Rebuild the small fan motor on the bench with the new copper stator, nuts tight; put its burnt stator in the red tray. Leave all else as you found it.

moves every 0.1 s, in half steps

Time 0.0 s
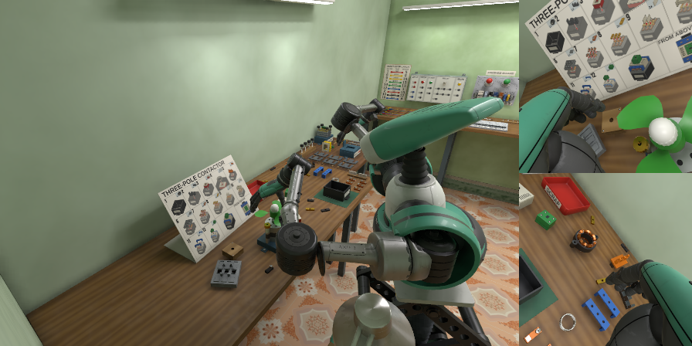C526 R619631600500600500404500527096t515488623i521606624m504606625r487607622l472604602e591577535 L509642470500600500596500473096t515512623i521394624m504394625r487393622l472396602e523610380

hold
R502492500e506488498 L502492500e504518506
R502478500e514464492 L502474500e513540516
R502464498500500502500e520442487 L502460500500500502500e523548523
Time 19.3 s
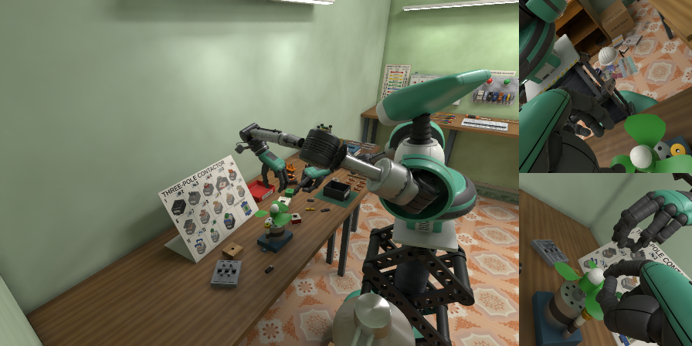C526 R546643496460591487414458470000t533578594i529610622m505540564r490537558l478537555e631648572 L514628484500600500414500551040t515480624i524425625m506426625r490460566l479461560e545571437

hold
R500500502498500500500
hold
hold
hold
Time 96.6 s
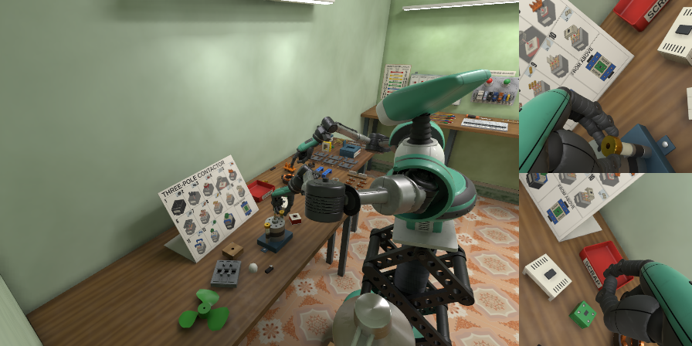C526 R555641562500600500401500512000t533578594i529610621m505540564r490537558l478537555e650628591 L523662494489598486580500440015t514468624i525438626m506439625r490457556l478458551e541590403

L502500500511388518500
L502500500511386520500e482516611
L502500500511386520500t504486496i497513496e492512614
L502500500511386518500e504488618
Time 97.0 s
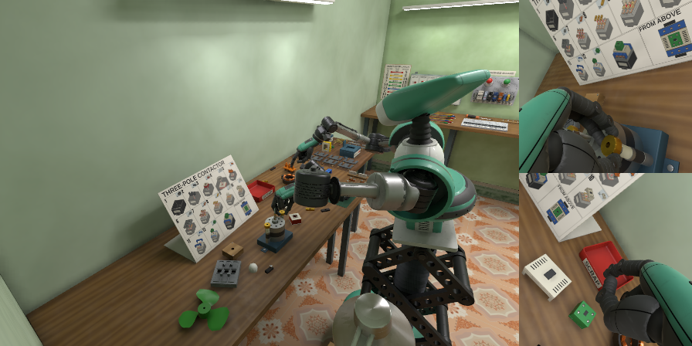C526 R555640562500600500401500512000t533578594i529610621m505540564r490537558l478537555e650628591 L523662494489598486598513517015t515468624i525438626m506439625r490457556l478458551e538593424

L502500500511388518500e514468612
L500500500511388518500e524456603
L500500500511388518500e531456597
L500498500511396516500t501486496e524480569
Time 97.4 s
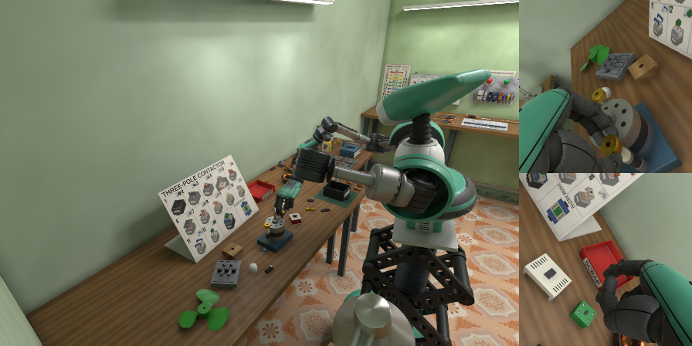C526 R555641562500600500401500512000t533578594i529610621m505540564r490537558l478537555e650628591 L523662494489598486562518577015t517469624i525438626m506439625r490457556l478458551e542585445

L500498500506436510500
L500498498502476504500
Lt500488497i497512496m500507497
hold
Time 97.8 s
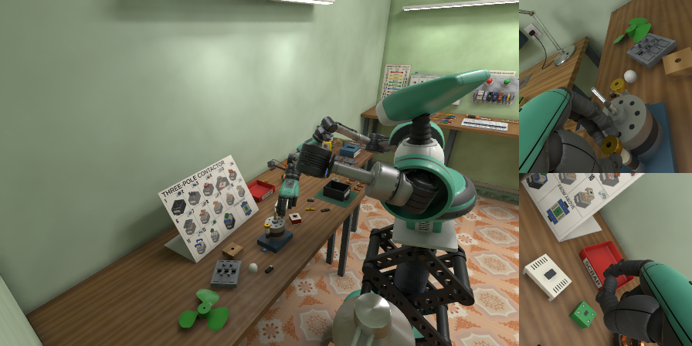C526 R555641562500600500401500512000t533578594i529610621m505540564r490537558l478537555e649628591 L523662494488598486527517595016t516470624i524438626m506440624r490457556l478458551e543585450

Lt500491498i498508498m500505499
L502498500498504500500t500497499i500502499m500501499
L502498500496516498500t501500500i500499500m500499500
L500498498494548494500t500501500i500499500
L500498498490580490500t500502500i500499500m500498500e499466470
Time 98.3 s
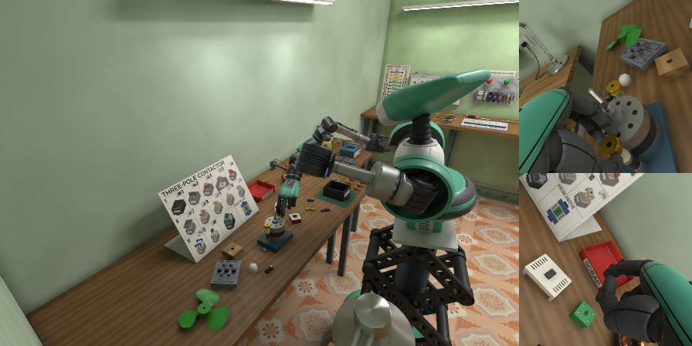C526 R555641562500600500401500512000t533578594i529610621m505540564r490537558l478537555e650628591 L523662494488598485541518589019t516471624i525436626m506438625r490457556l478458551e543584448

L500498498488600486500t499502500i500498500m500497500
L500498500485608484500t499503500i500497500m500497500e500454444
L500500500485612482500
L500500498485612482500t500501500i500497500m500498500r500501502l500501501
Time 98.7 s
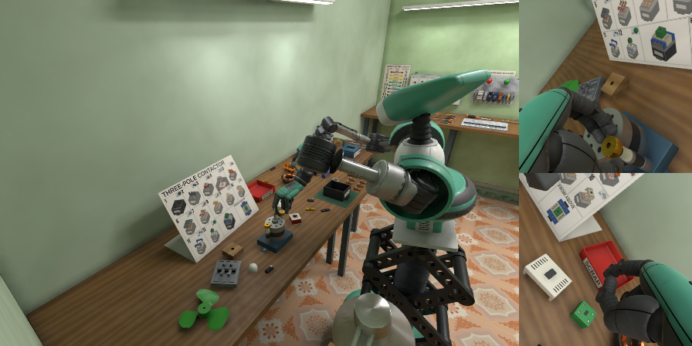C526 R555641562500600500401500512000t533578594i529610621m505540564r490537558l478537555e650628591 L523662494488598485592516534025t516474624i525434626m506435625r490457556l478458551e543575437

L500500498487612482500t500499500i499498499m500498500r500502506l500501503e492500386
L502500500487612482500i499499499r500501505l500501503e492526372
L500500500487612482500t499499500r500501503l501501506e500540370
Re502498500 L498498498487610484500i500501500r500502504l501501505
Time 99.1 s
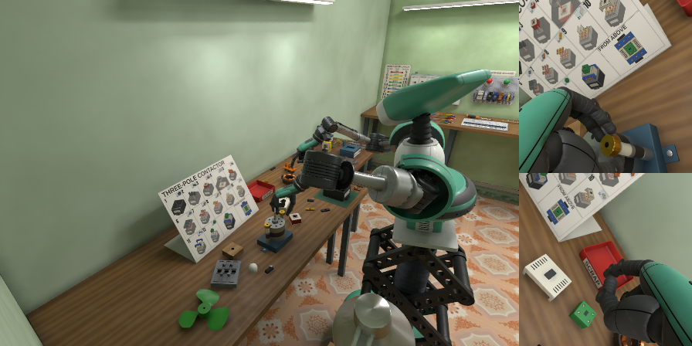C526 R555641562500600500401500512000t533578594i529610621m505540564r490537558l478537555e650628591 L523662494489598484590503456026t516474624i524432625m506433625r490459561l478460555e542578413

L498500498489604484500e517516413
L498494500490596486500r500501503
L500502498490586486500l500500501
L496496502492578486500r500499501
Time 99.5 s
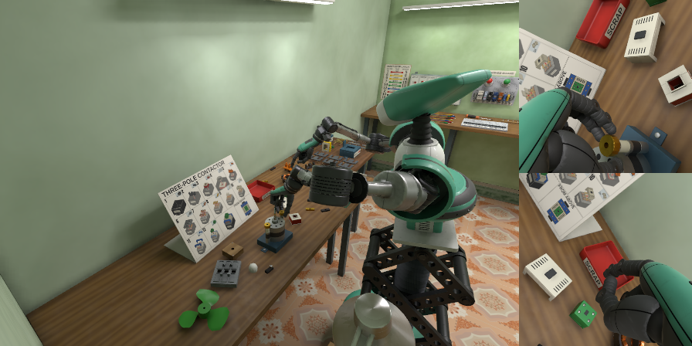C526 R555641562500600500401500512000t533578594i529610621m505540564r490537558l478537555e650628591 L523662493488598484540490409026t515473624i524433626m506433625r490461565l479460559e545580401

L496498502492576486500r500499501
L498498500492578488500
L500500500492580488500r500500501
L502500500492584486500
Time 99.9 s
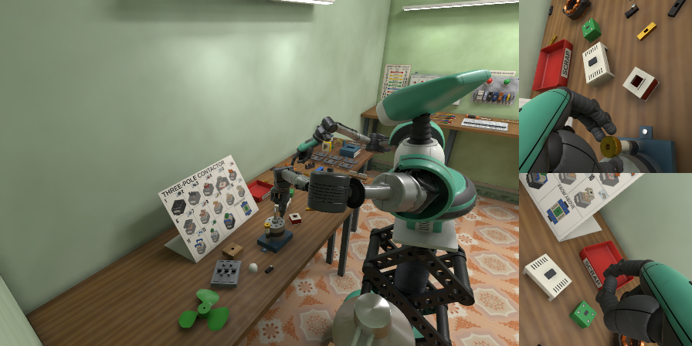C526 R555641562500600500401500512000t533578594i529610621m505540564r490537558l478537555e650628591 L523662493488598484485483403026t515473624i524433626m506433625r490460566l478460559e543585401

L500500500489596484500
L500500502487606484500e477528575
L502500502487612484500
L502498502487614484500e484518607
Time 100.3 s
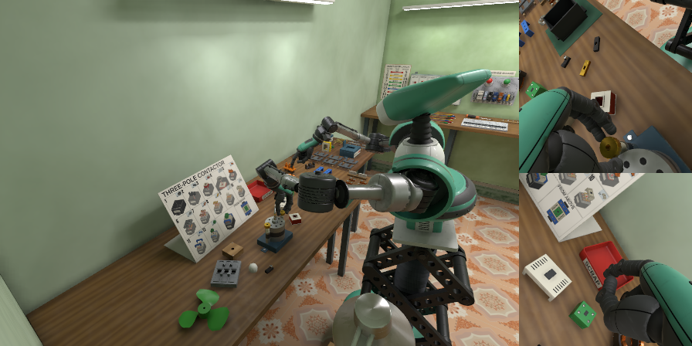C526 R555641562500600500401500512000t533578594i529610621m505540564r490537558l478537555e650628591 L523662494488598485423481439026t515473624i524433626m506433625r490460566l479460559e539591415

L502500500485614482500
L500500500485614484500e500514612
L500500500485614484500
L500500500486610486500e513504596
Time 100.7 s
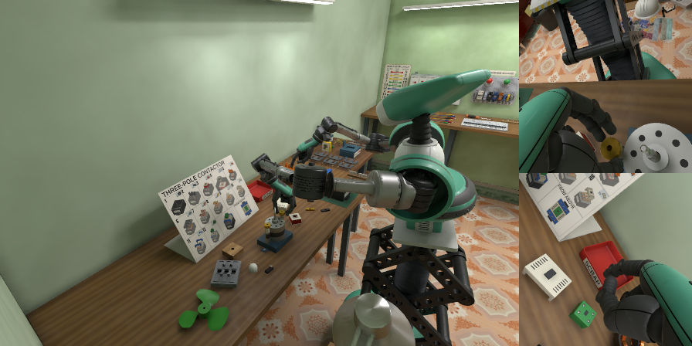C526 R555641562500600500401500512000t533578594i529610621m505540564r490537558l478537555e650628591 L523662494489598487402491516026t515474624i524433626m506433625r490460566l479460559e538595436

L502500500488574492500
L500498500
L498498498498506502500
hold
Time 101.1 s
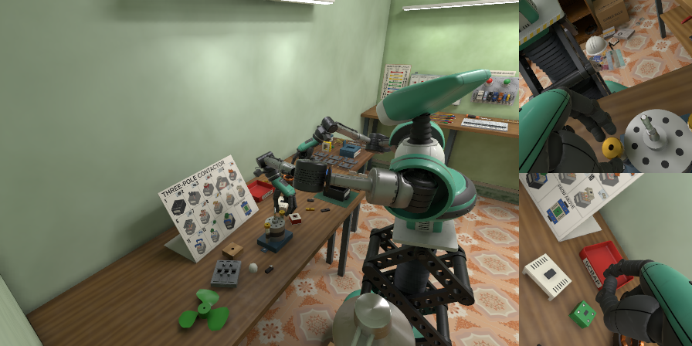C526 R555641562500600500401500512000t533578594i529610621m505540564r490537558l478537555e650628591 L523662494488598486412497547026t515474624i524433626m506433625r490460566l479460559e540595443

hold
Lt500497500i500503500m500502500
Lt500495500i500506500m500505500
Lt500495500
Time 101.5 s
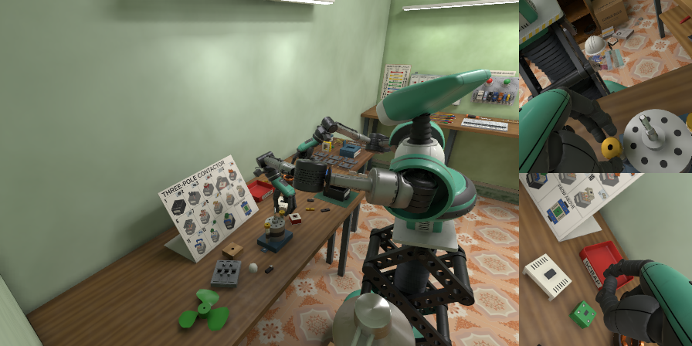C526 R555641562500600500401500512000t533578594i529610621m505540564r490537558l478537555e650628591 L523662494488598485412496547022t515472625i524436626m506435625r490460566l479460559e540595443

Lt500500499i500506500m500505500
Lt500501500i500501500m500505500
Lt501494499i499502499m500501499
Lt501486497i499505498m500503498r500499498l500500498
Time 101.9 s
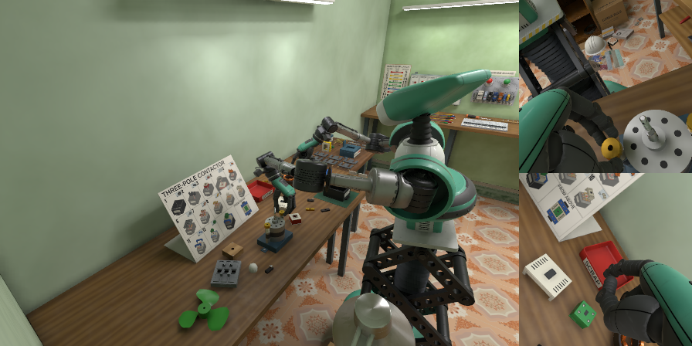C526 R555641562500600500401500512000t533578594i529610621m505540564r490537558l478537555e650628591 L523662494488598485412496547019t515473625i524438626m506439626r490460566l479460559e540594443

Lt501484496i499506498m500503498r500500497
Lm500505498r500500497l501500497
Li499507498r500500497
L502500500500496500500r500500497l501499498
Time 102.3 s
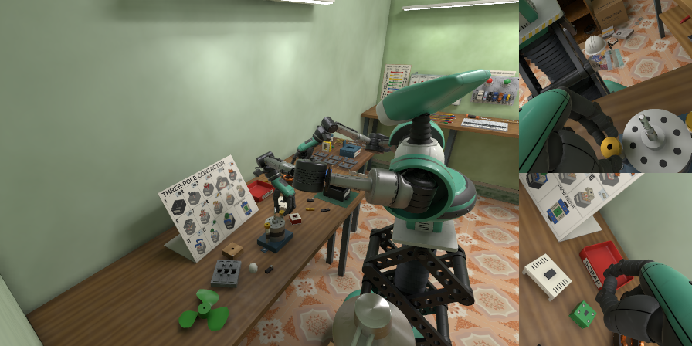C526 R555641562500600500401500512000t533578594i529610621m505540564r490537558l478537555e650628591 L523662494488598485412496547017t515470624i524439625m506438625r490460563l479460556e540595443

L502500500504460506500t501486496r500500497l500500498
L502500500510418512500t501484496m500506498r500500497l500500498e488496438
L502498498515394516500t502483495i498508498l500500498
L502498498515388516500t503481494i498508497r500499497l500499498e492486396
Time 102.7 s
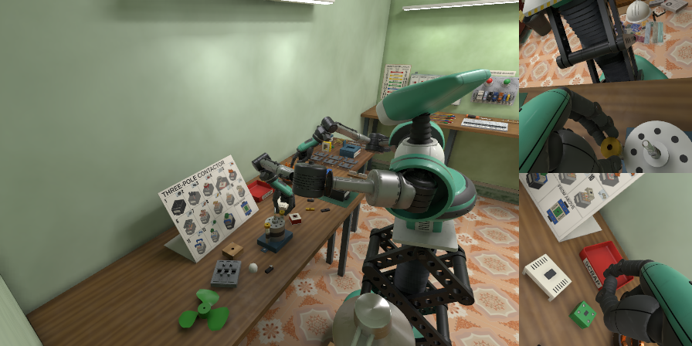C526 R555641562500600500401500512000t533578594i529610621m505540564r490537558l478537555e650628591 L523662494488598485401488501016t513470625i524440625m506439625r490460559l479460554e538594433

L500500498515386516500m500506497l500499498
L500500500515386516500t505481494l500499498e508482392
L500498498515388518500r499499499
L500498498515390518500e523472407
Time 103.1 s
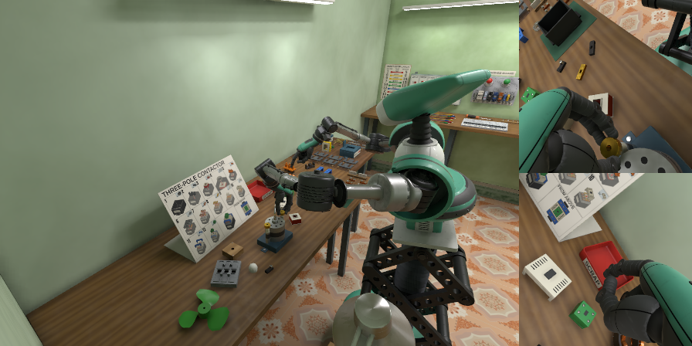C526 R555641562500600500401500512000t533578594i529610621m505540564r490537558l478537555e650628591 L523662494488598484433481428016t513470624i524440625m506438624r490459557l478459551e539590412

L500500498515398516500
L500500498513408516500t506481494r500498499
L502500498510416514500
L502500498510420514500e511496472
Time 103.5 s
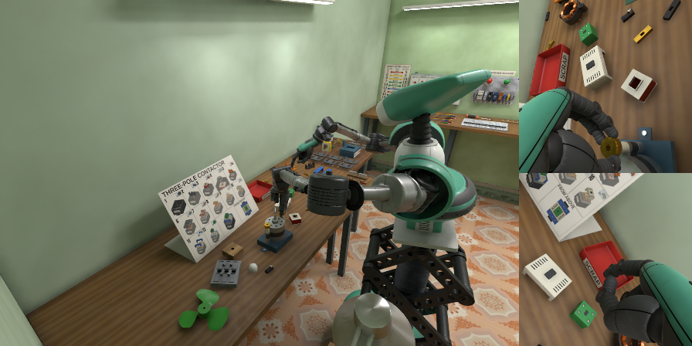C526 R555641562500600500401500512000t533578594i529610621m505540564r490537558l478537555e650628591 L523662494489598485495485401016t513470624i524439625m506438625r490457556l478459551e544585400

Re500500500 L502502498508420514500e503526478
L502502498508416514500e498536490
L502502498509412516500t506483495m499509497
L502502498511406516500
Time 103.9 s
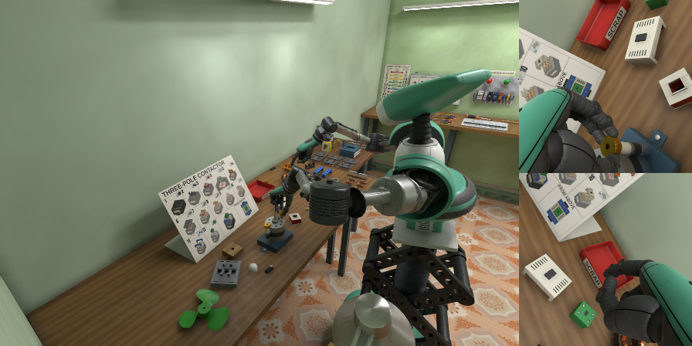C526 R555641561500600500401500512000t533578594i529610621m505540564r490537558l478537555e650628591 L523662494489598485553493415016t514468624i524438625m506437625r490457556l478459551e544589398

L500502500511398518500
L500502500511392518500e475502589
L500502500511388518500i498511497m500509495
L500502500513386518500e482514611
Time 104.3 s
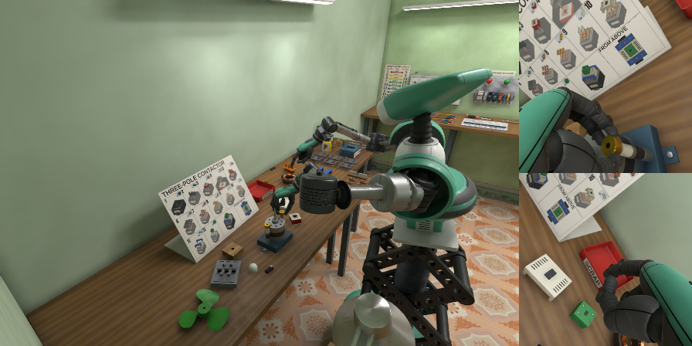C526 R555640561500600500401500512000t533578594i529610621m505540564r490537558l478537555e650628591 L523662494489598486596507474015t515468624i525438625m506438626r490457556l478459551e539591413

L500502500511386518500e488522610
L500502500511388518500e500496612
L500502500509388518500e514466616
L500500498509386518500e524454607
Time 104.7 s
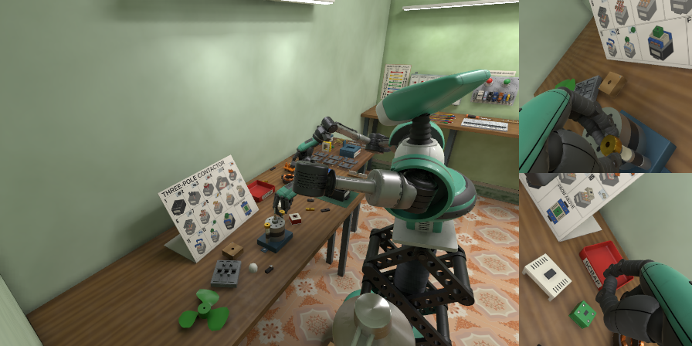C526 R555641562500600500401500512000t533578594i529610621m505540564r490537558l478537555e649628591 L523662494489599487589515543015t516468624i525438626m506438625r490457556l478459551e539590435

L500500498511386518500e532456601
L500500498511394518500e524480571
L500500498506432512500
L500500498502472504500
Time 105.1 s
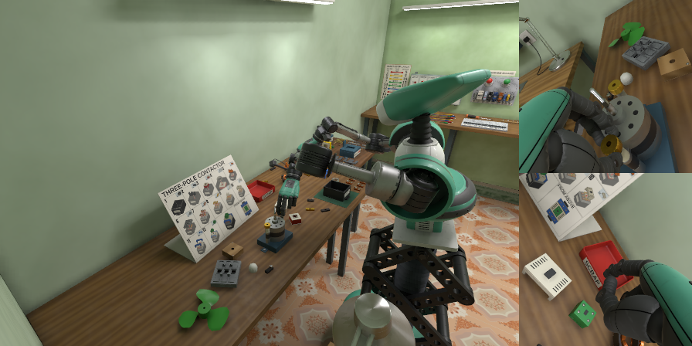C526 R555641562500600500401500512000t533578594i529610621m505540564r490537558l478537555e650628591 L523662494488598486529517594015t517468624i525438626m506439624r490457556l478459551e543585449

Lt501485495i497512496m500507498
hold
L500500498498502500500t500488496i498509497m500505498
L500500496498506500500t500496499i499503499m500501499
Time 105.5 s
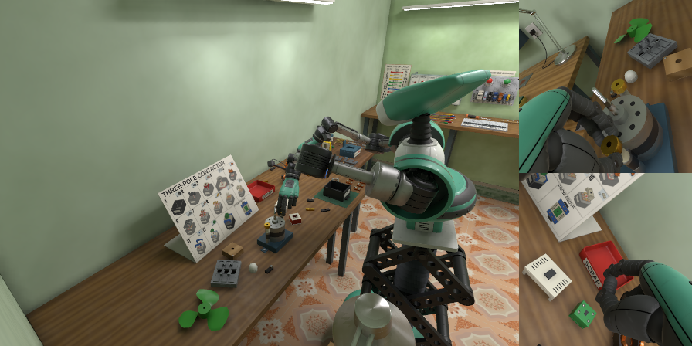C526 R555641562500600500401500512000t533578594i529610621m505540564r490537558l478537555e650628591 L523662494488598486526517595015t517469624i525438626m505439624r490457556l478459551e543585450

L500498496498514498500t501500500i500499500m500499500
L500498496494544494500t500501500i500498500m500498500e502478490
L500498498490578490500t500501500i500498500m500498500
L500500498488600486500t499501500i500497500m500497500
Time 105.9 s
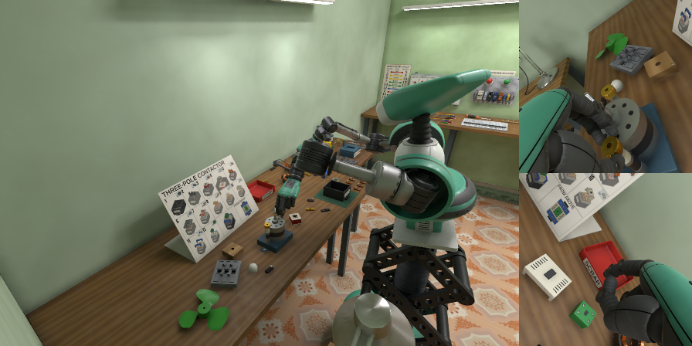C526 R555641562500600500401500512000t533578594i529610621m505540564r490537558l478537555e650628591 L523662494488598486554519582020t518472624i525436626m505437624r490457556l478459551e543581447

L500500498485608484500t499502500i500497500m500497500e498460444
L500498498485610484500m500499500
L500498500485610484500
L500500500487610482500e494490394
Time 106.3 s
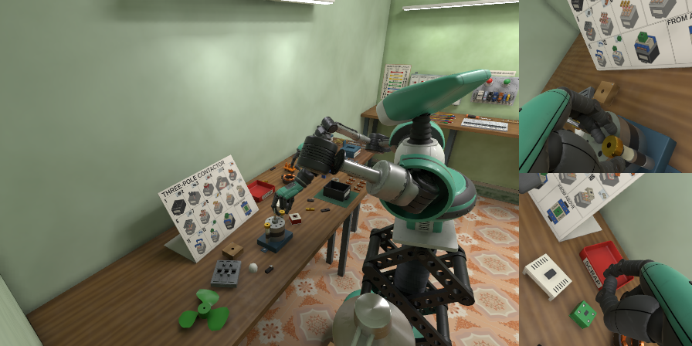C526 R555641562500600500401500512000t533578594i529610621m505540564r490537558l478537555e650628591 L523662493488598485597515519025t517473624i525433626m505435624r490457556l478459551e543574433

L502500500487610482500t499499500i500498500r500501501l500501501e492520374
L502498498487610484500t499500500i500499500m500499501r500502503l500500503e495546366
L500498498487610484500t498500500i499500500m501498501r500501503l500501503
L498498500489606484500
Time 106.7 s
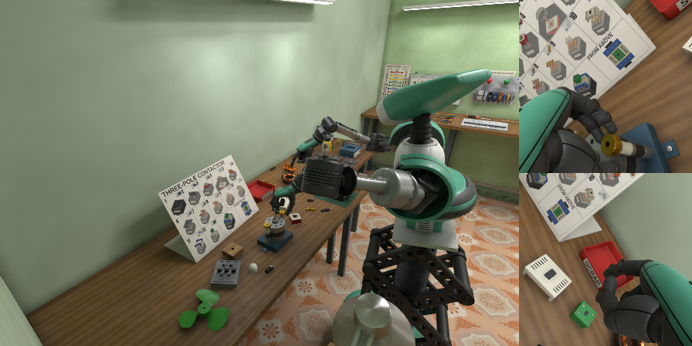C526 R555641561500600500401500512000t533578594i529610621m505540564r490537558l478537555e650628591 L523662493488598484582500443025t516473624i525432626m506434625r490458559l478459553e542580408

L498498500489600484500r500500502l500500502
L498498500490590486500l500500502e513498466
L498498502492582486500r500500502
L498498502494576488500r500500502l500500502
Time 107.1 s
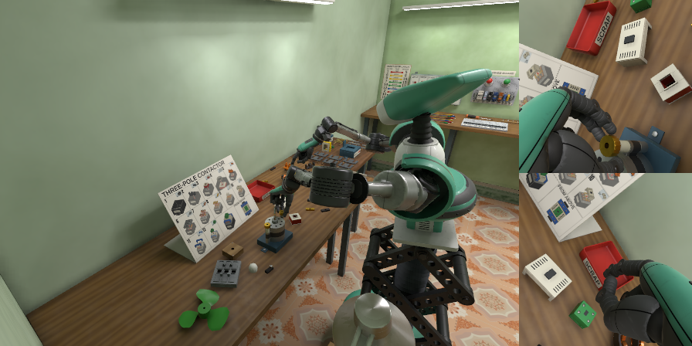C526 R555641562500600500401500512000t533578594i529610621m505540564r490537558l478537555e650628591 L523662493488598484536489407026t515473624i524432626m506433625r490458560l478460555e545580400

L498498500494578488500
L498498500492580488500r500500502l501500502
L500500500490584486500r500500502
L502500502488596486500r500500502
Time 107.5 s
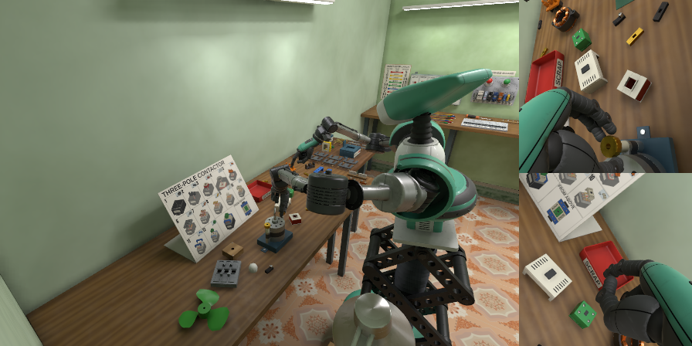C526 R555641561500600500401500512000t533578594i529610621m505540564r490537558l478537555e650628591 L523662493488598485473482405026t515473624i524432626m506433625r490458563l478460558e543586402

L502500502487606484500l500501501
L502498502487610482500r500501501e477526591
L500500500487612482500r500501501
L500500500487612484500r500501501l501500501e492510606
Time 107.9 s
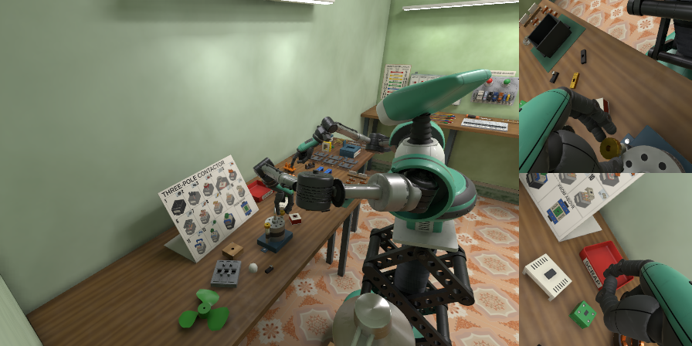C526 R555641562500600500401500512000t533578594i529610621m505540564r490537558l478537555e650628591 L523662493489598486413483453026t515473624i524432626m506433625r490459565l478461559e538593419

L500500500487612484500r500501501l501500501
L500498500493612484500
L500500498499612482500e509512578
L498500496503612482500
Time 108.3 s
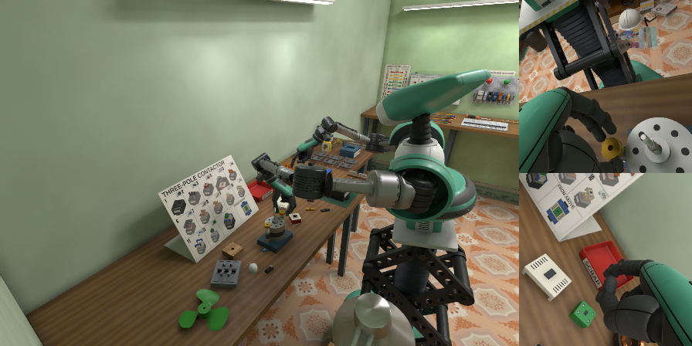C526 R555641562500600500401500512000t533578594i529610621m505540564r490537558l478537555e650628591 L523662494492599491405495530026t515474624i524432626m506433625r490460566l479461560e539595437

L496500496505602484500e509496542
L498500498502564492500t499500500
L498498498500524498500
hold
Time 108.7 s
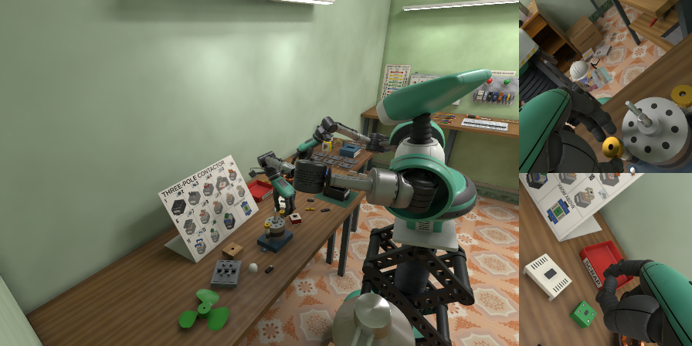C526 R555641562500600500401500512000t533578594i529610621m505540564r490537558l478537555e650628591 L523662494497600496429501571026t515474624i524432626m506433625r490460566l479461560e540595443

hold
hold
Lt500499500i500503500m500501500
Lt500494500i500507500m500505500
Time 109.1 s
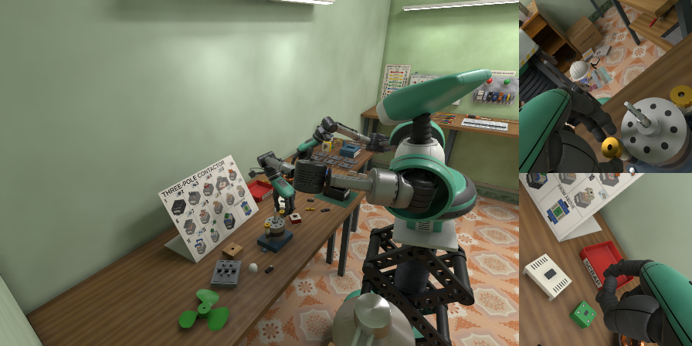C526 R555641562500600500401500512000t533578594i529610621m505540564r490537558l478537555e650628591 L523662493497600496429500571025t515473624i524434626m506434625r490460566l479461560e540595443

Li500507499
Lt500499500i500507499m500505500
Li500502500m500505500
Lm500505500
Lt501496499i499503499m500501499
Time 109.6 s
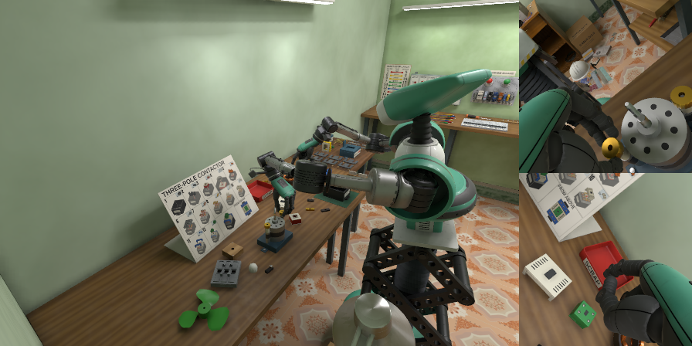C526 R555641562500600500401500512000t533578594i529610621m505540564r490537558l478537555e650628591 L523662493497600496429500571019t515472625i524438626m506440626r490460566l479461560e540595443

Lt501489498i499506498m500502498r500500499l500500499
Lt501484496i499508497m499505497r500500497l500500497
Lt501486496
Lt502486496i498509497r500500497l501500497
L502500500500474502500m500506498r500500497l501499498
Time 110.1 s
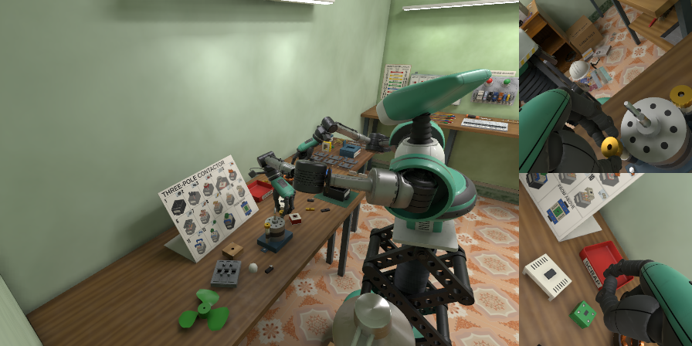C526 R555641562500600500401500512000t533578594i529610621m505540564r490537558l478537555e650628591 L523662494497600496428500570016t514471624i524439626m506440625r490460562l479461556e540595443

L502500500502430504500l501499498
L500498498504396504500t502486496r500500497l500500498e488506442
L500498498506386502500t502485496l500500498
L500498498506386502500t503483495i498509497m500506497r500499497l500500498e493496408
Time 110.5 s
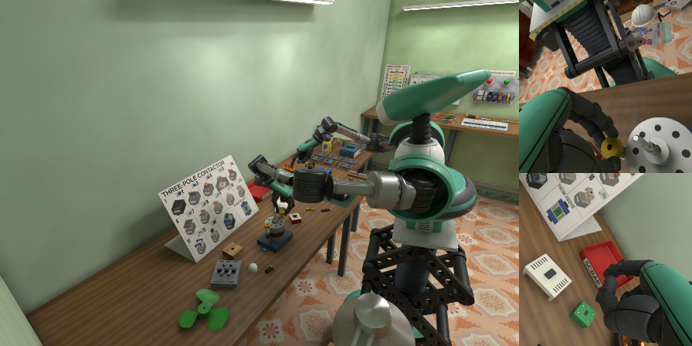C526 R555641562500600500401500512000t533578594i529610621m505540564r490537558l478537555e650628591 L523662494496600496400497506016t513471624i524439626m506440625r490460559l479460554e538596433

L500498498506386504500t504481495i498510497m500507497l500499498
L500498498504386504500l500499498e506492392
L500500498504386504500r499499499e514486393
L500500498506386504500l500499499
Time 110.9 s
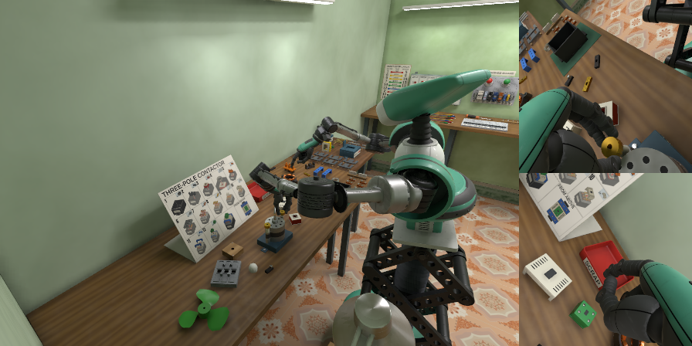C526 R555641562500600500401500512000t533578594i529610621m505540564r490537558l478537555e650628591 L522662494496600495428494431016t514470625i524439626m506440625r490459557l478459552e539594412

L502500496506386504500e529478403
L502500496506394504500t503482494i498511496r500499499
L502502498504408504500e524464449
L502502498504418504500
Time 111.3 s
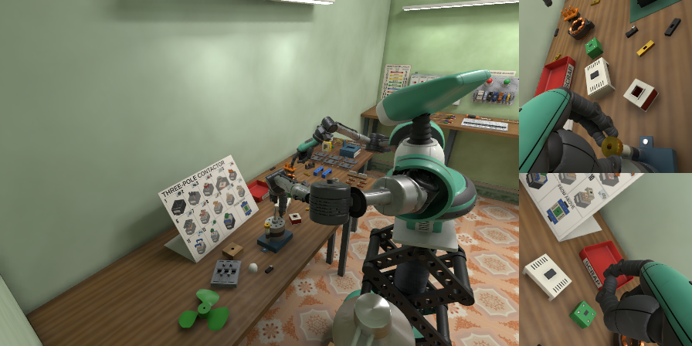C526 R555641562500600500401500512000t533578594i529610621m505540564r490537558l478537555e650628591 L522662494497600496484495401016t514470624i524438626m506440625r490458556l478458551e544589397

L502502496502424504500
L504502496502428502500e510480490
L504502498502428502500e502512490
L504502498502444504500
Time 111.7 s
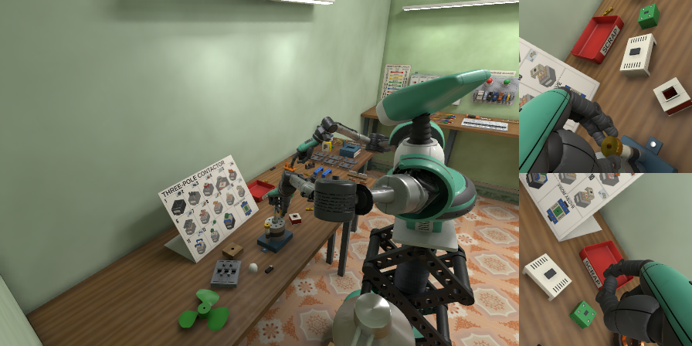C526 R555641562500600500401500512000t533578594i529610621m505540564r490537558l478537555e650628591 L522662494498600496542498409016t514469624i524438626m506440625r490458556l478458551e546585394

L502500498502470504500
hold
hold
hold
L500500500
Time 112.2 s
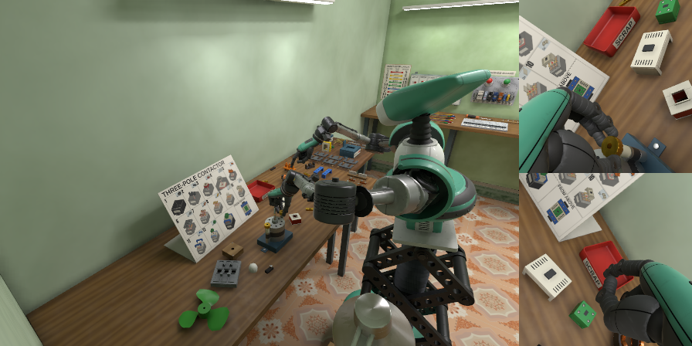C526 R555641562500600500401500512000t533578594i529610621m505540564r490537558l478537555e650628591 L522662494496600497548499412016t514469624i524438626m506440625r490458556l478458551e546586393

L500500502498498500500
L500498502500488500500
L500494500502476500500
L500490500502478502500
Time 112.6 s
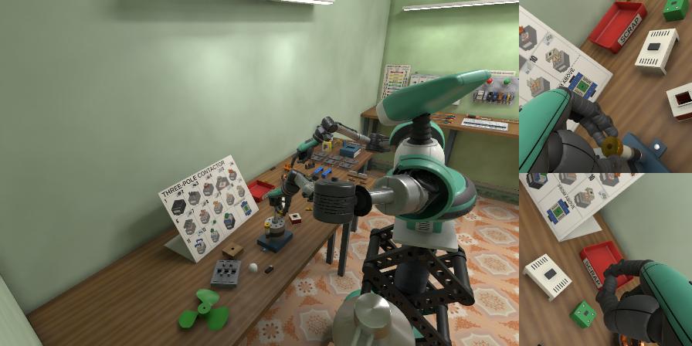C526 R555641562500600500401500512000t533578594i529610621m505540564r490537558l478537555e650628591 L522661494497600497556499417016t514470624i524438626m506440625r490458556l478458551e546586394

L500488500500488502500
L500492500
hold
L500498500
hold
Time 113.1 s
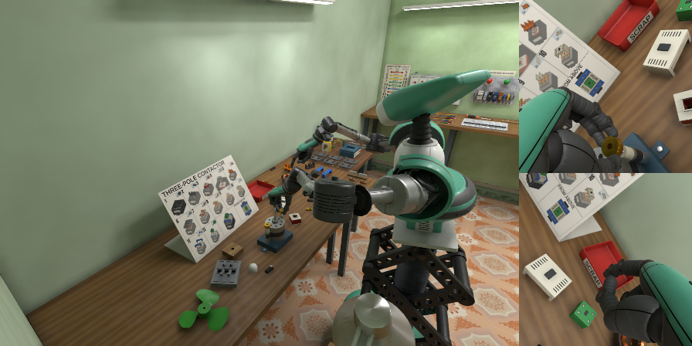C526 R555641562500600500401500512000t533578594i529610621m505540564r490537558l478537555e650628591 L522660494496600496560499420016t514470624i524438626m506440625r490458556l478458551e546586395

L500494500500498500500t503484496i498511497r500499499
L500476506500490500500t503487496i499510497m500506497
L498458514500474500500t502488497i499509498
L497468530500446500500t502488497m500504498
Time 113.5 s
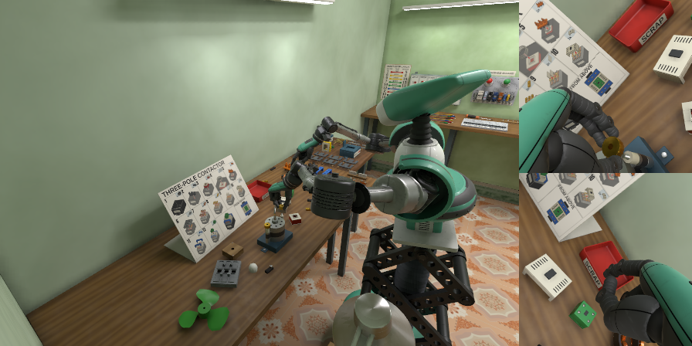C526 R555641561500600500401500512000t533578594i529610621m505540564r490537558l478537555e650628591 L522654496497600496570499429016t515471625i525439626m506441625r490457556l478458551e545584396

L494490544500420498500t501489497
L494508554502406500500i498508497e470486627
L492516556502402500500e479494637
L494526554500402500500t502489497m500503499e491504646
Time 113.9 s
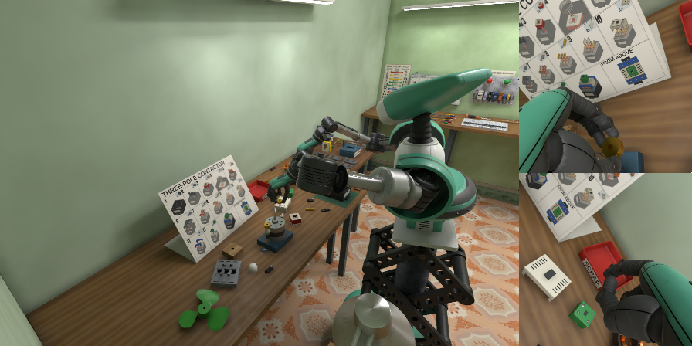C526 R555640562500600500401500512000t533578594i529610621m505540564r490537558l478537555e650628591 L520655505500600497598499478016t514471625i524439626m506440625r490457556l478458551e540581419

L496542552498404500500i498507498
L494550552498408502500t502490497
L496568546500416500500
L497568530500446500500
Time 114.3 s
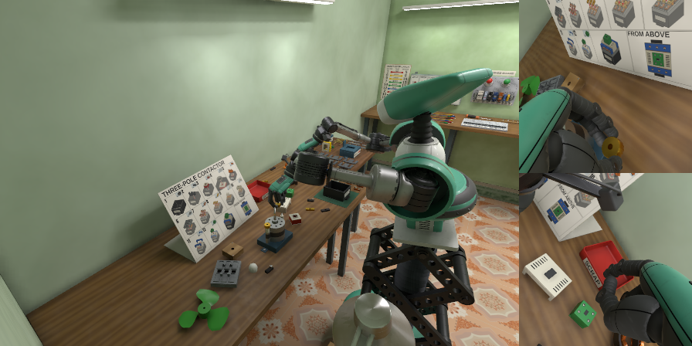C526 R555641562500600500401500512000t533578594i529610621m505540564r490537558l478537555e650628591 L519668516503600496588499547017t515471624i524439626m507440625r490457556l478458551e542591447

L498560512500478500500i499507498e509534542
L498536500t501490498e502514514
L498512498
hold
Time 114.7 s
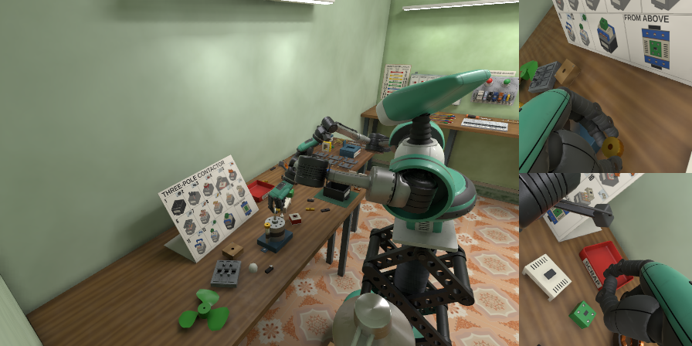C526 R555641562500600500401500512000t533578594i529610621m505540564r490537558l478537555e650628591 L519675517503600496586499551017t515471624i524439626m507440625r490457556l478458551e543596452

hold
L502518498
L502538496
L502550496
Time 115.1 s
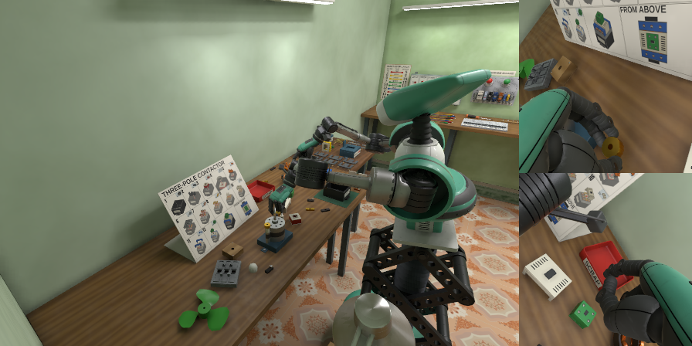C526 R555641562500600500401500512000t533578594i529610621m505540564r490537558l478537555e650628591 L519680516503600496586499551017t514471625i524439626m507440625r490457556l478458551e543598453

L500548498
L500540500500500502500
L500528500
L502514500
